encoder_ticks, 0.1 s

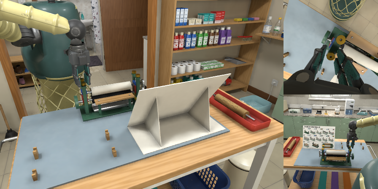R joints 125 38 57 117 -69 -71 -109, 640 -111 1065, -1 0 -100, 7 100 -1, 33. Torso joints 664. Base. Camera 1475 -445 1439, -68 57 -46, 64 77 0
3471,2481,2702,3375,1268,1237,811,33,664,0,0,2048

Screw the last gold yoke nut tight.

3459,2487,2719,3375,1260,1225,714,33,664,0,0,2048
